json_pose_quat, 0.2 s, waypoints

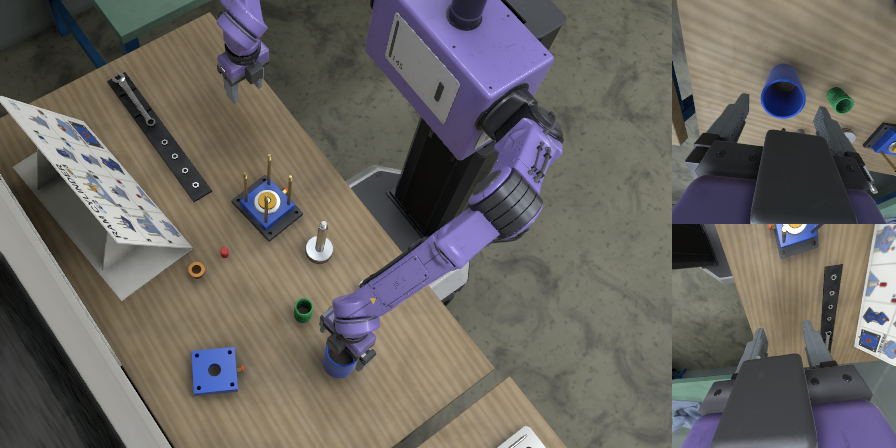R 400 -220 262, 0 0 -100, 100 6 0, 52. L 522 322 133, 0 0 -100, 12 -99 0, 94. Base. Camera 901 584 1688, -30 -28 -91, -81 59 9
{"right": {"position": [0.400, -0.220, 0.262], "rotation": [0.001, -0.685, -0.728, 0.000], "gripper": 0.052}, "left": {"position": [0.522, 0.322, 0.133], "rotation": [0.002, 0.998, 0.061, 0.000], "gripper": 0.094}, "base": [0.000, 0.000, 0.000]}

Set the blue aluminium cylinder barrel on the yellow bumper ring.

{"left": {"position": [0.522, 0.322, 0.124]}}
